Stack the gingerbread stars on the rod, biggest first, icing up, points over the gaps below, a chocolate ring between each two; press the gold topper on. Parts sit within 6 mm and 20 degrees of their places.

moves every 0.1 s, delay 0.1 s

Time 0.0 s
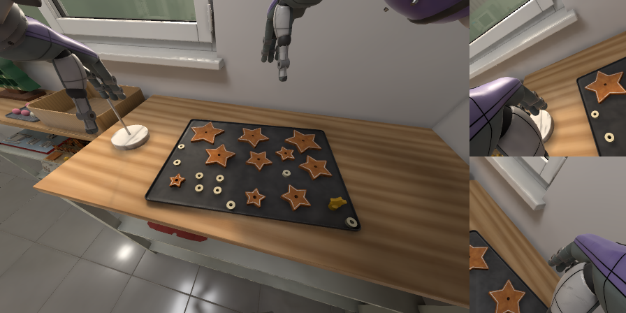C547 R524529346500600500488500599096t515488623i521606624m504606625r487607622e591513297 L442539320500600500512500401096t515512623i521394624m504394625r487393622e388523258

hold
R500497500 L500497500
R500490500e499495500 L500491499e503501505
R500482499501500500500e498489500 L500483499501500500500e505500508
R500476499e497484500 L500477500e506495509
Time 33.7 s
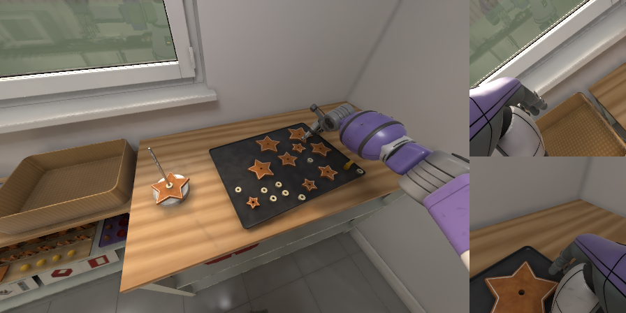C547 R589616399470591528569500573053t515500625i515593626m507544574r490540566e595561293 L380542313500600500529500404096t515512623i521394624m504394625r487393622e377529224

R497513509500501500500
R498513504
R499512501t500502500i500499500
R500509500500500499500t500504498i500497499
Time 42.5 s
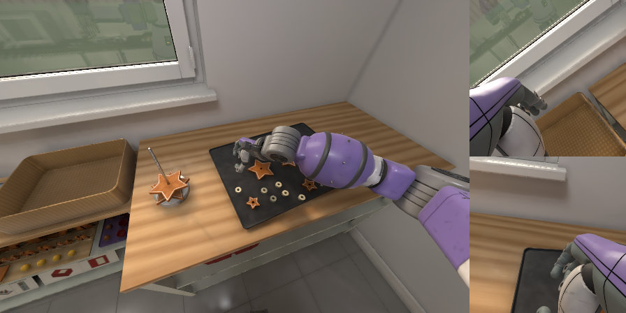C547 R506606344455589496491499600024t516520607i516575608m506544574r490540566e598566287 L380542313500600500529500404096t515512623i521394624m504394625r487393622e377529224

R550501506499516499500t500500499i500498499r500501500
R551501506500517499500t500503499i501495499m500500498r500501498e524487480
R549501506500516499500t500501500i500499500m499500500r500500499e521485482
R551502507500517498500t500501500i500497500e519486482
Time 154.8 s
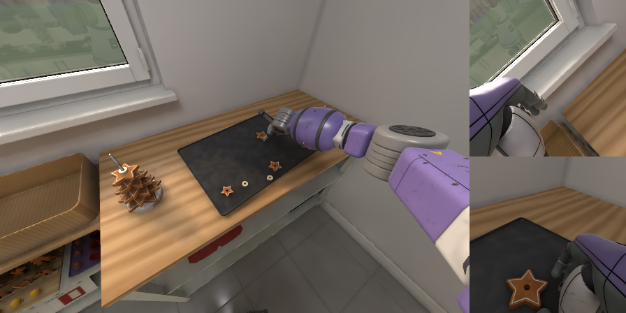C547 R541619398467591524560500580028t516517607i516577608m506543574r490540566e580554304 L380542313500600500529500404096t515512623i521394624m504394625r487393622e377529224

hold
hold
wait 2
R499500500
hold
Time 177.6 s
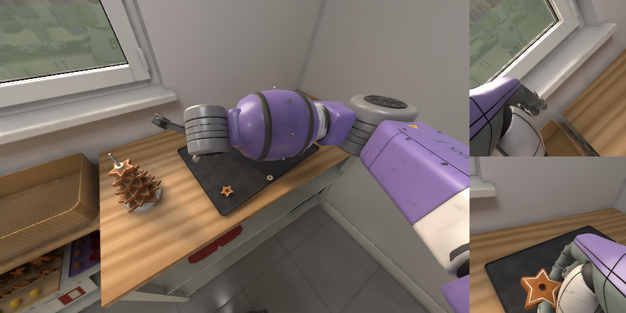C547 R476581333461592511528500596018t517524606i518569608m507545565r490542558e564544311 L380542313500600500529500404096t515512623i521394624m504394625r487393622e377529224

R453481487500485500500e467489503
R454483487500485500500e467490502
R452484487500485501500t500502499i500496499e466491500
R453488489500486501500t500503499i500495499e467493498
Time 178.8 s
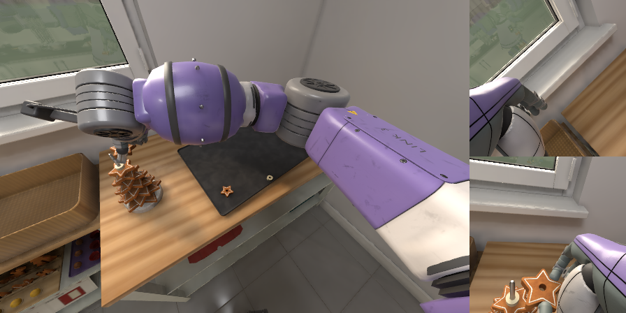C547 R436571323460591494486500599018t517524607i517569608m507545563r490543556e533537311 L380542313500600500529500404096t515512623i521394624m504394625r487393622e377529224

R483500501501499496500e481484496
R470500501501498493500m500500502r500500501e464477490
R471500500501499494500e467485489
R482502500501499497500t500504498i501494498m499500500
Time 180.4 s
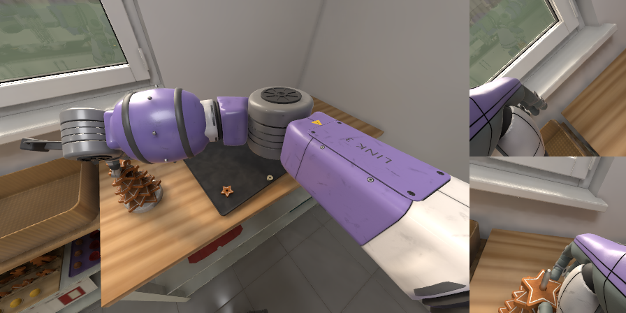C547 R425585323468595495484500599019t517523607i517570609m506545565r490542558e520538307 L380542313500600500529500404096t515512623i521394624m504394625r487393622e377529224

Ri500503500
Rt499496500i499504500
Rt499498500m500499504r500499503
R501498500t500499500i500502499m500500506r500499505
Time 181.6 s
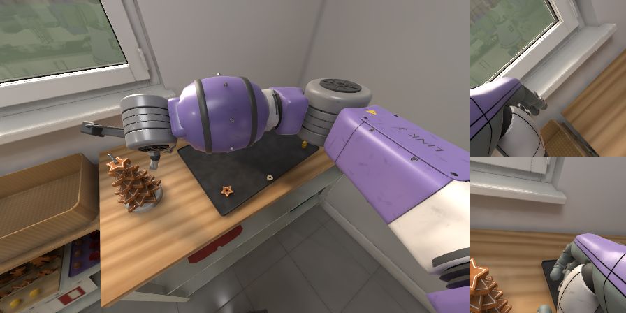C547 R453581327466594500498500600021t516521606i517572607m506544573r490540565e543538313 L380542313500600500529500404096t515512623i521394624m504394625r487393622e377529224

R550524504500517501500t500501500i500499500m500500501r500500501e534515498
R551524504500518501500t500501500i500498500e534515496
R550523503500517501500t501504499i501496499m500500498r500500498e533515494
R551524504500517500500t501500500i500501500m500500501r500500501e533514492
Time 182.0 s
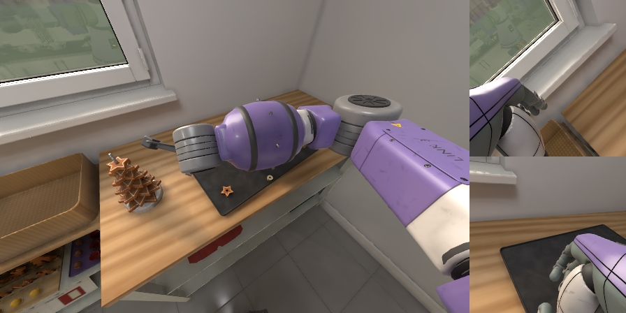C547 R476591329465593509524499597018t516523606i517570607m506543574r490540566e559544312 L380542313500600500529500404096t515512623i521394624m504394625r487393622e377529224

R549523504500517500500m500500501r500500501e532514490
R549523504500517501500i499503501m500500501r500500501e532513488
R550524503500517501500e532512487
R550523503501517501500e531511485
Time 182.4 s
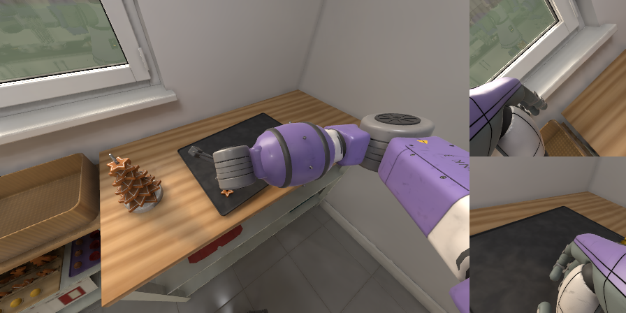C547 R498601331467593518548500588019t517523606i517571607m506543574r490540566e574550308 L380542313500600500529500404096t515512623i521394624m504394625r487393622e377529224

R549522504501517501500e530510484
R549523504501518500500e529509483
R550524504501518500500e527509481
R549522504501517501500e526506481
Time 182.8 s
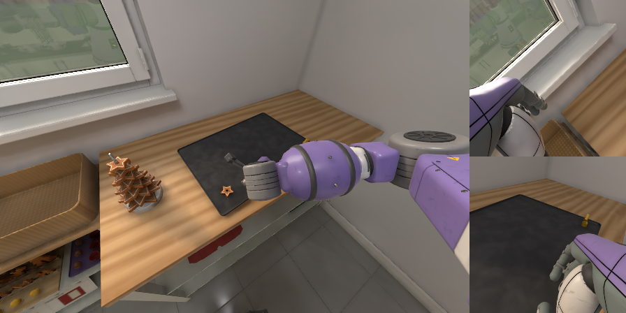C547 R520611333472592528569500572019t517523606i517571607m506543574r490540566e588555301 L380542313500600500529500404096t515512623i521394624m504394625r487393622e377529224

R543521503500515501500e522504483
R534515503501512500500e516503487
R519508502501507500500
hold
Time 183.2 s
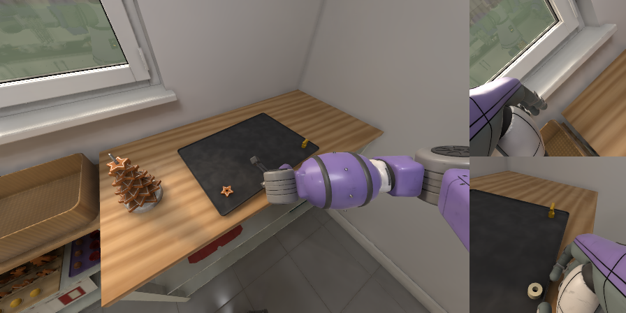C547 R538619334477591534583500556019t517523606i517571607m506543574r490540566e598556293 L380542313500600500529500404096t515512623i521394624m504394625r487393622e377529224

hold
hold
R499506510
R497512518
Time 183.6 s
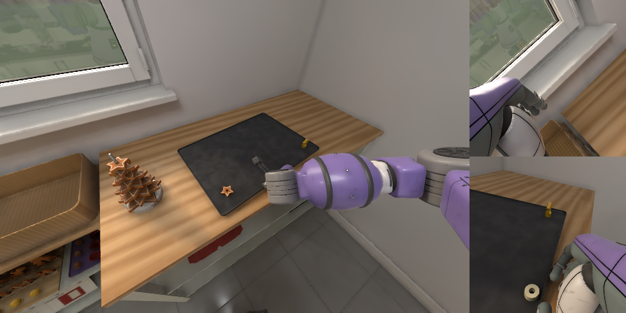C547 R538619335477591534583500556019t517523606i517571607m506543574r490540566e598557292 L380542313500600500529500404096t515512623i521394624m504394625r487393622e377529224

R497514516
R498513510
R499513505
R500512501t500502500i501497500
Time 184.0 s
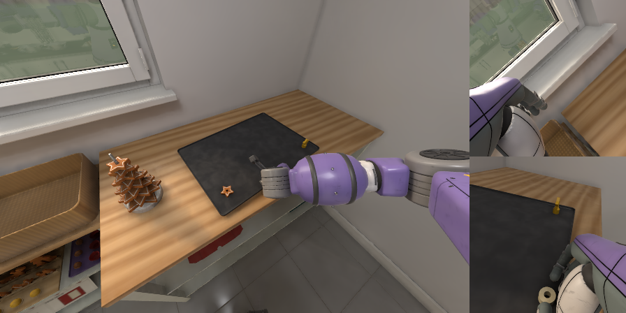C547 R537625341477591534583500556019t517523606i517571607m506543574r490540566e595559294 L380542313500600500529500404096t515512623i521394624m504394625r487393622e377529224

R500508500t500505500i501495500
R500503500
R500502500i500495500
Ri500495500
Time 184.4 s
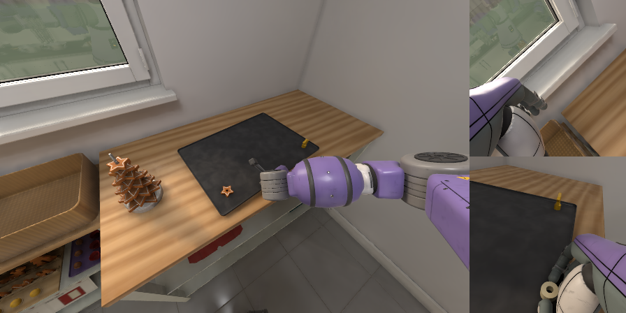C547 R537628341477591534583500556013t518527606i518566607m506543574r490540566e595561293 L380542313500600500529500404096t515512623i521394624m504394625r487393622e377529224

hold
Rt500502500i501495500
R500500500t500503500i501496500
R500491500i500498500e501492503
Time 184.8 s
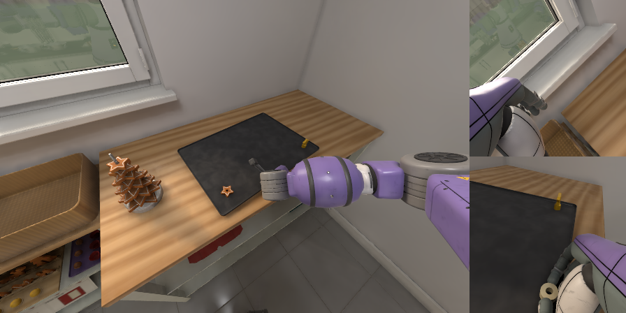C547 R537628341477591534583500556009t518528606i518562608m506543574r490540566e595561293 L380542313500600500529500404096t515512623i521394624m504394625r487393622e377529224

R497480500500499500500t500501499i500499499
R486472498500495500500t500503499i500497498m500500497r500500497
R474469495500490500500t500501499i501498498
R464472494500487500500t500502500i501497499m500500497r500500497e487490513
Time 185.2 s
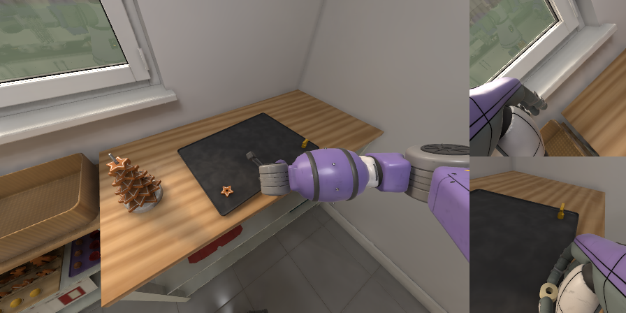C547 R532619341475591533580500560008t518530606i518562608m506543573r490540565e595557295 L380542313500600500529500404096t515512623i521394624m504394625r487393622e377529224

R458475493500485500500m500500497r500500497e481491516
R455476493500483500500i500496499m500500497e478492515
R454477493500483500500e477492515
R455477493499484500500m500500498r500501498e476491515
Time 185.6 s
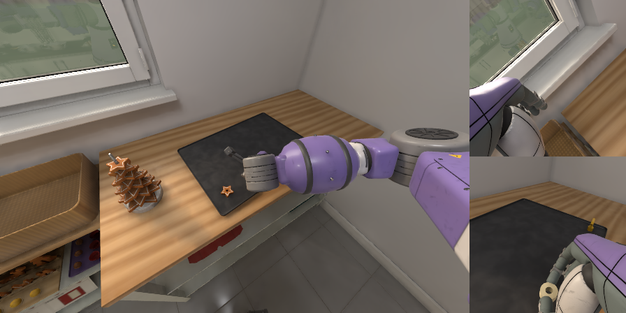C547 R514608337469591526563500577008t518530607i518562608m506543569r490540561e588553301 L380542313500600500529500404096t515512623i521394624m504394625r487393622e377529224

R455477492499484500500e475491514
R455476493500483500500e475489512
R454476493500483500500e474488511
R455477493500484501500e473488510
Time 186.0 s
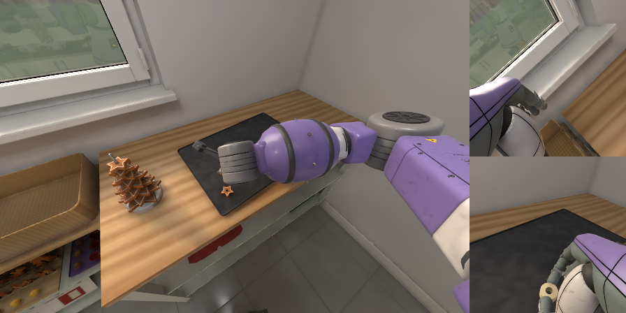C547 R494597334464592517542500591008t518530607i518562608m506543567r490541559e576549307 L380542313500600500529500404096t515512623i521394624m504394625r487393622e377529224

R454476493500484501500e473487510
R456478493500484500500e473487508
R454476493500483500500m500501499e472486507
R454476493500483500500e471486505
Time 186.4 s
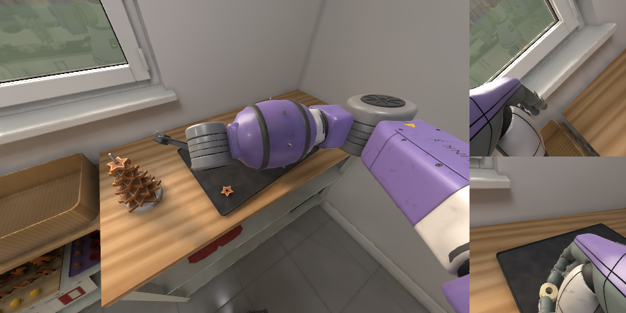C547 R473587330461592508519500598008t518530607i518562608m506544567r490541559e564543312 L380542313500600500529500404096t515512623i521394624m504394625r487393622e377529224

R455477493500484501500e472487504
R455477493500484501500t500502498i501495498r500501499e472487502
R454478493500483500500t500503498m500500499r500501498e470488501
R453481493500483501500t500504498i501494497m500500498e469489499
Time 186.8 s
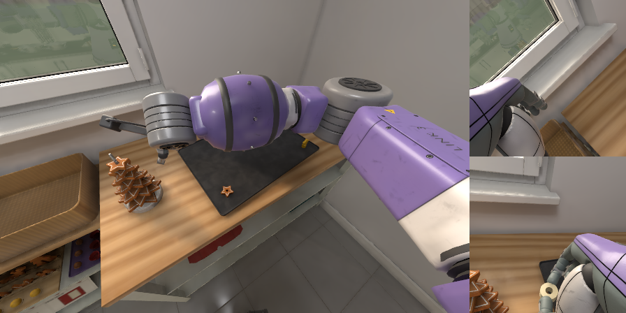C547 R453577327460592497493500600008t518530606i518562608m506544566r490542559e551537313 L380542313500600500529500404096t515512623i521394624m504394625r487393622e377529224

R452486493500483501500m500500497r500501498
R456490495501485501500t500505498i501493497
R461496496500488501500
R478499498500493500500r500500499
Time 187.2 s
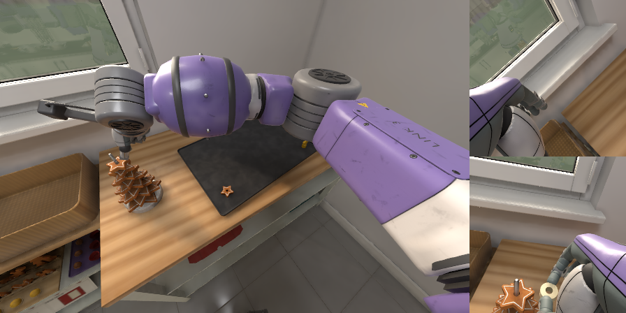C547 R433571323462591488469500595008t518530607i518562608m506544564r490543557e536534312 L380542313500600500529500404096t515512623i521394624m504394625r487393622e377529224

R494501499m500501499
R500500500t499504498i501494497
Rt499502499i501496498
R498500500500500501500t500501499m500499502r500500501
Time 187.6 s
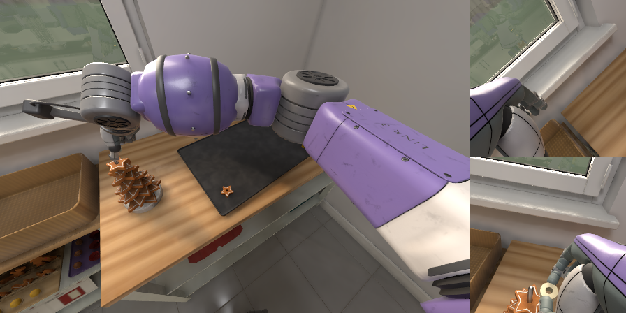C547 R429571323462592486466500594008t518530607i518562608m506545563r490543556e531534311 L380542313500600500529500404096t515512623i521394624m504394625r487393622e377529224

R489501500t500501499m500499503r500499502
R481502500m500499503r500499503e481497494
R484503500
R492505500
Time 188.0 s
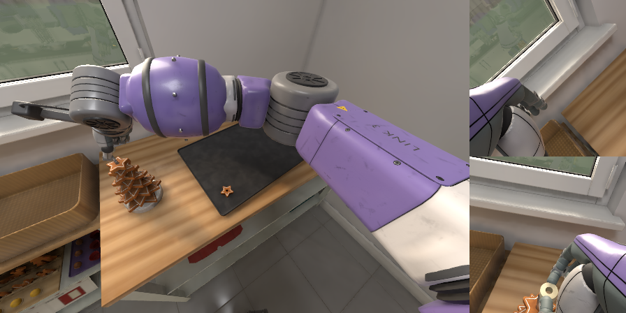C547 R423572323462591486465500594008t518530607i518562608m506544565r490542558e527534310 L380542313500600500529500404096t515512623i521394624m504394625r487393622e377530224

R498508500
R500508500
R500510500
R500512500
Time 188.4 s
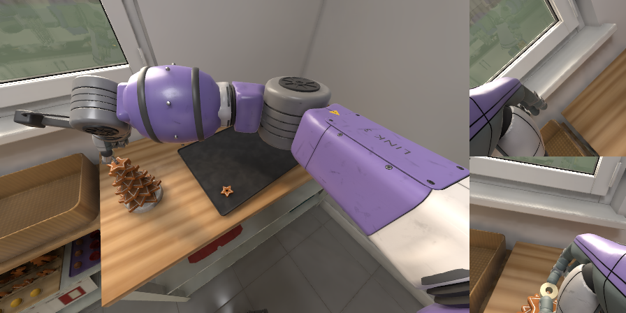C547 R422575323462591486465500594008t518530607i518562608m506544566r490542559e525535309 L380542313500600500529500404096t515512623i521394624m504394625r487393622e377529224

R500513500
R501513500
R501513500
R500511500i500497499m500500501
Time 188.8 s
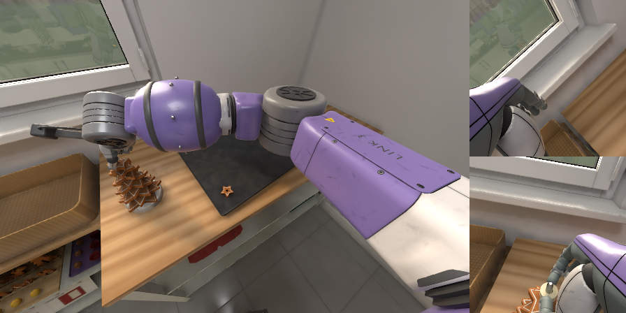C547 R422581323462591486466500594008t518530607i518562608m506544566r490542559e526539309 L380542313500600500529500404096t515512623i521394624m504394625r487393622e377529224

R500506500t500500499i500499500
Rt500499500i500501500m500500499
Rt500498500i500501500m500500499
Rt500498500i500502499
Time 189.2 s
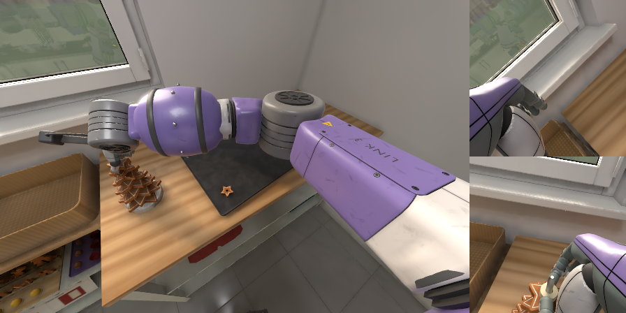C547 R422583323462591486466500594009t518530606i518563609m506544566r490542559e526541309 L380542313500600500529500404096t515512623i521394624m504394625r487393622e377529224

Rt500497500i500502499
Rt499495500i499506499m500500502r500500501
Ri499506500m500499505r500499504
Rm500500506r500499505
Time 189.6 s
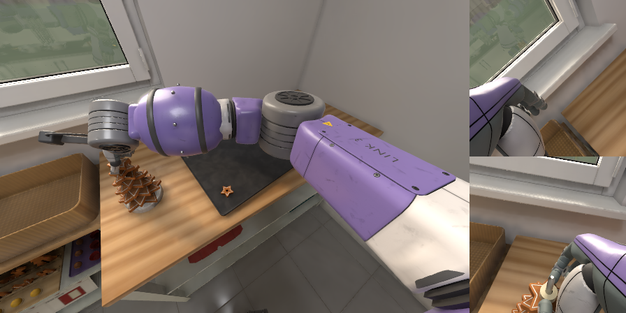C547 R422583323462591486466500594015t518525606i517567607m506544566r490542559e526541309 L380542313500600500529500404096t515512623i521394624m504394625r487393622e377529224

R502495502m500500506r500499505
R509484504m500500504
R521479507r500499502e520485508
R536485510
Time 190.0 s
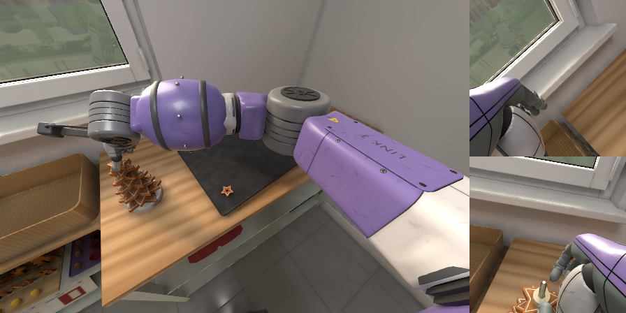C547 R425579324462591486466500594018t517524606i517570608m506544573r490541565e527539310 L380542313500600500529500404096t515512623i521394624m504394625r487393622e377529224

R547497512t500499500i500501500m500500501
R551510510
R549520505500499499500e549510502
R545526501e546511499
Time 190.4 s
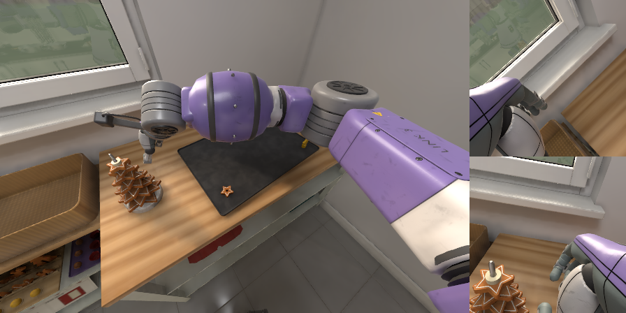C547 R445579328461591486466499594019t517523606i517571608m506543574r490540566e546538313 L380542313500600500529500404096t515512623i521394624m504394625r487393622e377529224

R543529500500499500500e544515495
R544532499499498500500e545517491
R544530499e543514488
R544532498e542514486
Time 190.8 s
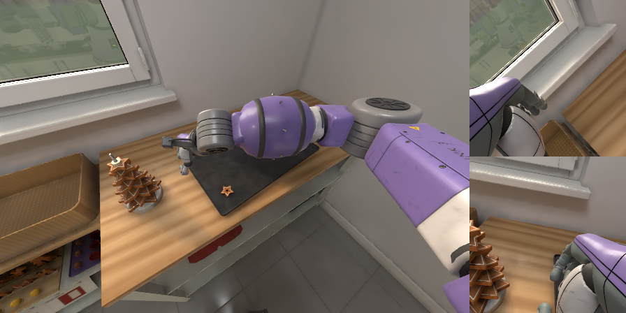C547 R465592328462591485464500593020t517523606i517571608m506543574r490540566e566545311 L380542313500600500529500404096t515512623i521394624m504394625r487393622e377529224

R544531498500499500500e541513483
R543530499e539510481
R544531499500499499500
R545532499
